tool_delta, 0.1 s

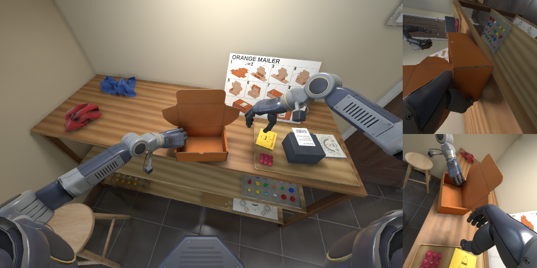R 215 446 403, 0 100 0, -87 0 50, 45, tips 15 17 124, 22 76 125, 4 76 125, -12 77 122, -28 80 109. L -110 580 445, 0 70 71, -100 2 -2, 5, tips 10 -41 123, 21 -60 124, 5 -60 125, -13 -61 121, -28 -61 109. Base. Head 0 50. Camera 1411, 0 77 64, 100 0 0

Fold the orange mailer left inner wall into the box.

R499500501t500501500i500500501m500500500r500500500l500499500 L500500501500500500495t503482493i500505498m500507497r500502499l500501500 B509446527
